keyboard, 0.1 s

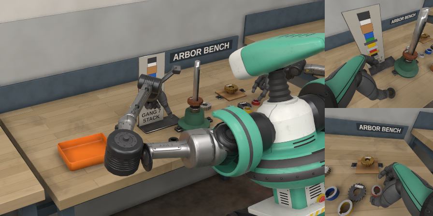R 414 909 1859, -49 87 -8, -19 -1 98, 38, tips 14 9 124, 15 80 125, 6 44 74, -10 41 64, -22 39 59. L 26 821 1537, 43 88 20, 42 0 -91, 71, tips 15 -4 124, 24 -90 125, 7 -90 125, -10 -40 66, -21 -39 59. Base. Camera 957, 1 47 88, 100 -2 0

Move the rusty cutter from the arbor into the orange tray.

R> a12 r7 w10 q1 z10 thumb 0 -1 0 L> d13 w17 q2 j1
